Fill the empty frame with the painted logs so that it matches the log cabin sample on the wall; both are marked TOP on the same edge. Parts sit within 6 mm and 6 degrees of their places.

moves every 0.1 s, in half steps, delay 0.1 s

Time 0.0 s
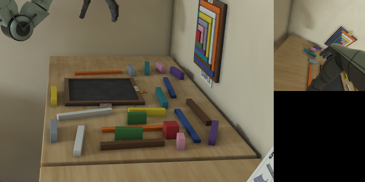C519 R460579709500600500599500487115t519487648i527625649m505626650r484626645e385586672

hold
Rm500498500
Ri497500500m500477498r500488501
Ri495500500m501448482r500451492
Ri493500499m502435455r502430465
Rm502453450r503440438
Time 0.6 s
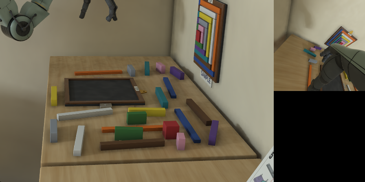C519 R460579709500600500599500487099t519487648i524624649m506586640r483593643e385586672

Rm502479464r504472444
Rm501495485r501494469
Rm500498492
Rm500500494
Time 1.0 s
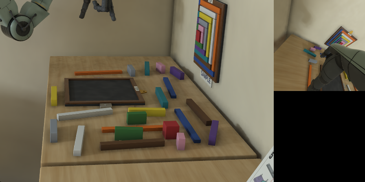C519 R460579709500600500599500487081t520487647i520621650m508552595r487549581e385586672

B500500497
B500500489
B500500478
R500500497 B500500467
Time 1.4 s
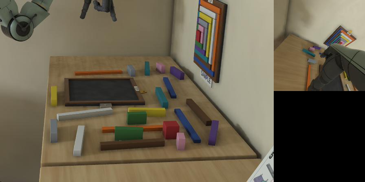C519 R461579706500600500599500484081t520487647i520621650m508552590r486548580e386586671

B500500458
R500500497 B500500451
B500500445
B500500441
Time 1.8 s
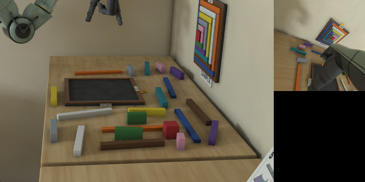C519 R469579686500600500596500471081t520487647i520621650m508552590r486548580e389586663

B500500439
B500500439
B500500441
B500500445
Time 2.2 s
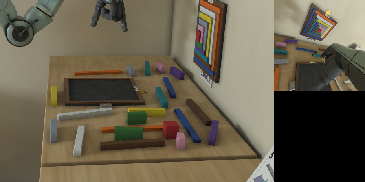C519 R475579659500600500589500454081t520487647i520621650m508552590r486548580e392586651

B500500451
B500500458
B500500467
B500500477
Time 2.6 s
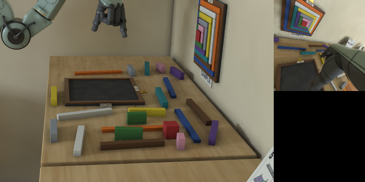C519 R476579640500600500582500443081t520487647i520621650m508552590r486548580e393586641

B500500488
R500500503 B503500497
B512500500
R503500500 B524500501
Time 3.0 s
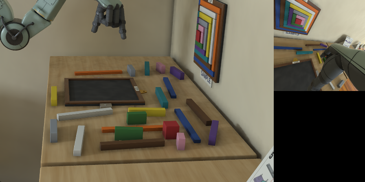C519 R476579633500600500579500439081t520487647i520621650m508552590r486548580e393586638

B535500501
B544500500
B550500500
B553500500
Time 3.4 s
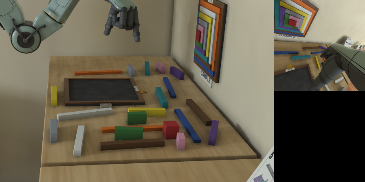C519 R487579624500600500579500439081t520487647i520621650m508552590r486548580e404586629

B553500500
B551500500
B544500500
B536500500
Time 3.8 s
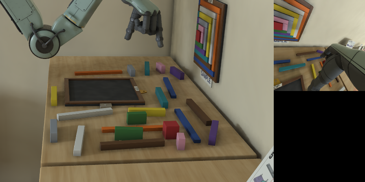C519 R508579608500600500579500439081t520487647i520621650m508552590r486548580e423586615

B525500500
B513500500
hold
hold
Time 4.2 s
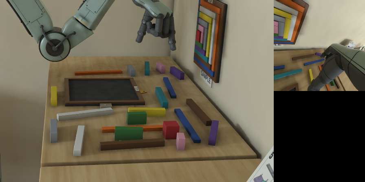C519 R515579602500600500579500439081t520487647i520621650m508552590r486548580e432586608

hold
hold
R504504495500498500500i500501500
R509518486500492500500t500503501i500497500
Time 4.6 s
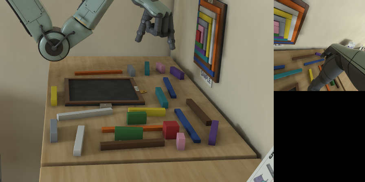C519 R515579603500600500579500439081t520487647i520621650m508552590r486548580e432586608

R518534474500484500500t500507501i500494500
R530550460500474500500t500510501i500491500
R539566449500468500500t500511500i500490500
R543574441502464499500t500510500i500490500
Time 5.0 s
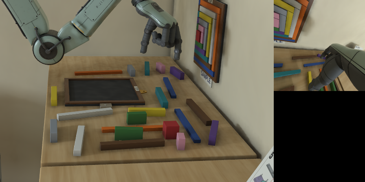C519 R520588596499600500588501452068t520496649i520612650m508552590r486548580e429588603

R546580437500460497500t500510500i500489498
R547582436500460497500t500510500i500489492
R547582436500462497500t500510496i501490487
R548582437500462497500t500511488i502491483
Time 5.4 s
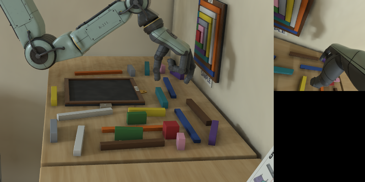C519 R531605583499600500598501480047t520508649i520597645m508552590r486548580e426589594

R545580440500462497500t501510484i502491488
R540574446500466497500t502508484i502491494
R533566454502472496500t502508491i501496499
R522552466500480497500i500496500
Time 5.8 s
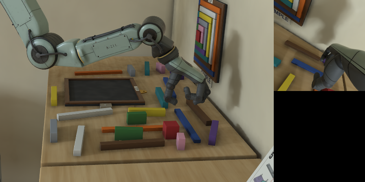C519 R540623570498600500600502507029t522521631i523585631m508552590r486548580e430586586

R515536479499488496500
R507518490500494497500t500501499
R502504496499498498500t500501499
Rt500502500
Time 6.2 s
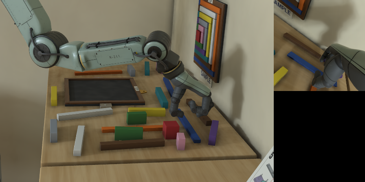C519 R543629566500600501599500516023t522526629i523583631m508552590r486548580e433584582

Rt500501500i500499500
Rt500504499i501495498m500500499r500500498
R500504503t500503500i500500499m501500500r500500499
R501508504t500504499i500497499m500500499r500500499
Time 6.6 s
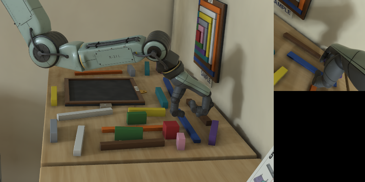C519 R543629566500600500599500516019t522529628i523580630m508552589r486548579e433584583

R501512504t500501500i500503501m500500501r500500501
R501510504
R501510504
R501510504
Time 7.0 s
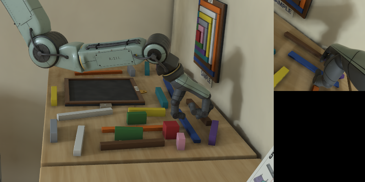C519 R543632567500600500599500516018t522531628i523582630m508552590r486548580e433585583

R500510503500498500500
R500510503
R501510504
R501510504
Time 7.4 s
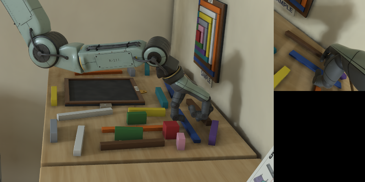C519 R543634568500600500599500516018t522531628i523583630m508552590r486548580e433585583

R501510504
R499510506
R500500500t500499501i499500500
R500498500
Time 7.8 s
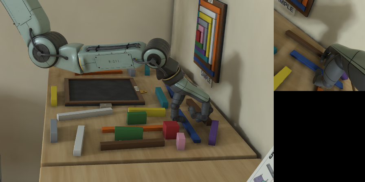C519 R543635569500600500599500516017t522531627i523583630m508552590r486548580e432585584

hold
hold
hold
hold
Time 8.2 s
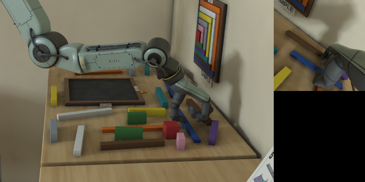C519 R543635569500600500599500516018t522530628i523583630m508552590r486548580e433585584

R500498503t501498500i500501500
R497496502t501496500i500503500
R492496499502498499500
R486500495t500498500
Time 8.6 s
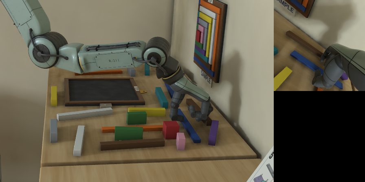C519 R543634569500600500599500517022t523527629i523585630m508552590r486548580e432585584

R491508494
R498512497
R500508500
hold
